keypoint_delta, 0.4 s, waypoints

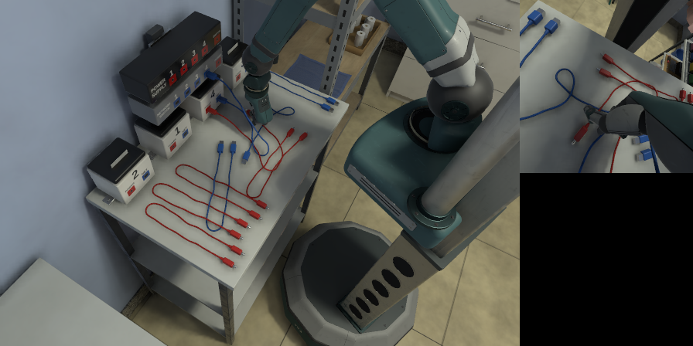R 14 803 755, -38 80 47, 50 60 -62, 0, tips 61 54 110, 20 45 120, 5 40 64. Base. Camera 841, 4 82 56, 100 -5 0

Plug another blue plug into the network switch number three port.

R493505507t499500500i500500500m500500500 B500500500
